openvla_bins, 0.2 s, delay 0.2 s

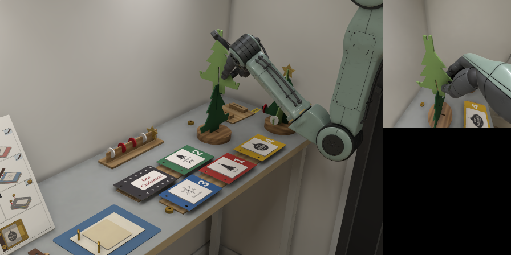R 115 -170 1779, -42 47 77, 65 -44 62, 0, tips 20 45 148, 31 63 149, 8 62 150, -13 52 67. Camera 862, 5 -90 -44

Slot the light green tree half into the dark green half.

129 138 134 146 135 116 0 128 128 128 128 128 128 128 128 128 128 128 128
